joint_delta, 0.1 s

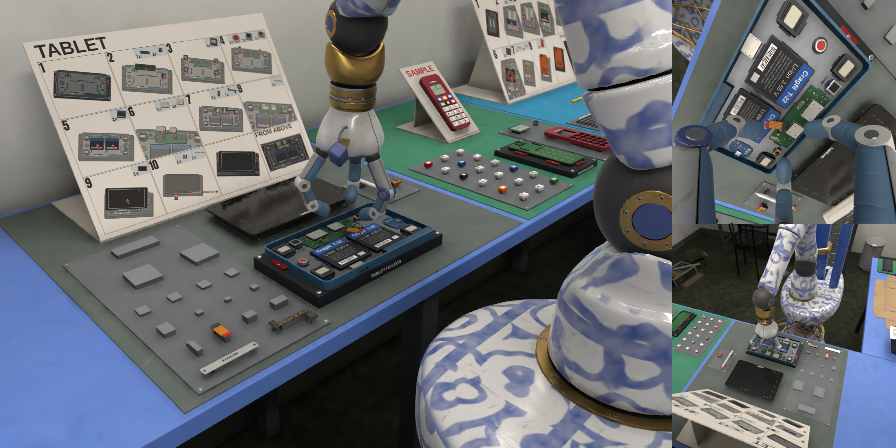R joints -9 23 -19 116 14 41 -24, 472 -42 53, 4 3 -100, 99 10 4, 49, tips 0 -33 135, 28 16 136, -28 16 136. Torso joints 412. Base. Camera -84 497 419, 65 -61 -45, -68 -73 -1

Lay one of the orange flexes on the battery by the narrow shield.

R505489507510513460489518t500492508i509505508m492505509 B500500500
